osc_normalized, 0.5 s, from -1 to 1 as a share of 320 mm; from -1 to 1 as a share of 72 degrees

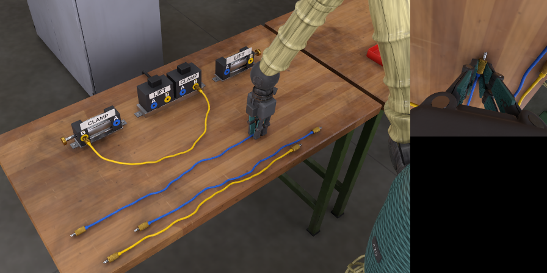R 448 -488 18, 0 1 -100, -60 80 1, 15. Camera 617 561 1069, 0 -69 -72, -100 -1 1

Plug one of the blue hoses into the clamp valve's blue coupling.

[0.002, 0.000, 0.023, -0.003, 0.000, 0.029, 1.00]
